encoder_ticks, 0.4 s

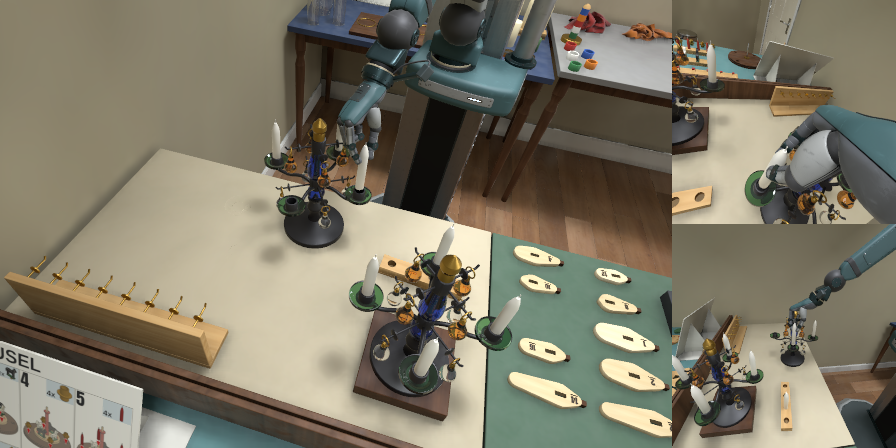R joints 6 16 117 7 32, 608 -28 265, 16 31 -94, 85 -52 -3, 6, tips 15 31 124, 16 59 126, 7 45 63. Torso joints 651. Base. Camera 1245 190 785, -63 -26 -73, -45 89 8
2118,2226,3379,2132,2414,6,15,31,124,16,59,126,7,45,63,651,0,0,2048

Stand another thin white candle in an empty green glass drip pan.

2120,2233,3374,2140,2423,0,16,42,121,18,49,122,7,45,63,651,0,0,2048
